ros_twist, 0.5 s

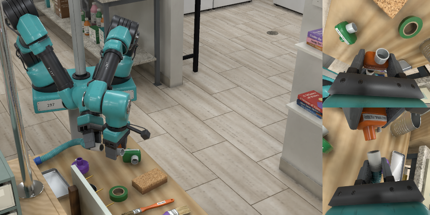R 700 -35 100, 71 -4 -71, 54 -61 58, 27. L 773 34 117, -11 -5 -99, 76 -65 -5, 55. Camera 2084 -154 1032, -84 22 -50, 26 97 0

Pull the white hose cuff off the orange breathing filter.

right_twist: {linear: {x: -0.015, y: 0.014, z: -0.046}, angular: {x: 0.24, y: 0.50, z: -0.07}}
right_gripper: {position: 0.001}
left_twist: {linear: {x: 0.014, y: -0.003, z: -0.066}, angular: {x: -0.15, y: 0.09, z: -0.08}}
left_gripper: {position: 0.045}
